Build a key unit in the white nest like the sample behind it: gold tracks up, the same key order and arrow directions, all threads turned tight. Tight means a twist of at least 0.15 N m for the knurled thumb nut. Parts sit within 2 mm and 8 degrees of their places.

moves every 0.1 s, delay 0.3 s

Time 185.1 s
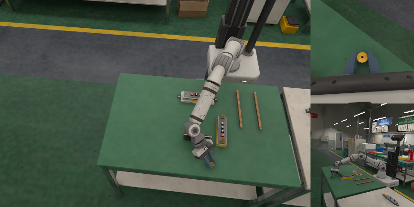C557 R576797346551565444426500433022e588724456

R492469535500509500500
R489481545500510500500
R489492549500510500500
R488498551500510500500
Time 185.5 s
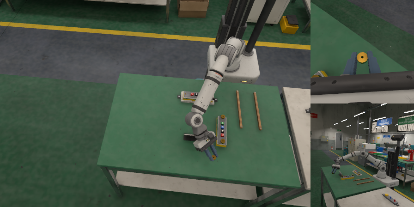C557 R574781354546565439420500440022e591708465

R489499551501510500500
R489500551501511500500
R488501551501511500500
R488501552500510500500
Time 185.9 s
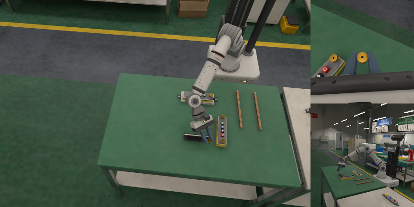C557 R569779375536565432412499453022e593692481

R488500551500510500500
R488500551501510500500
R488500551501510500500
R488501551500511500500
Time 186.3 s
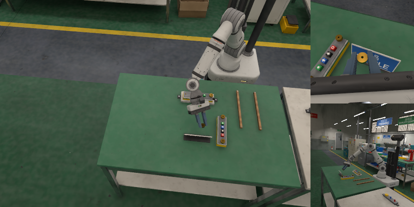C557 R564779398524564427405499468022e597682496

R488500551500511500500
R488500551501510500500
R487500551501510499500
R487500551500511499500
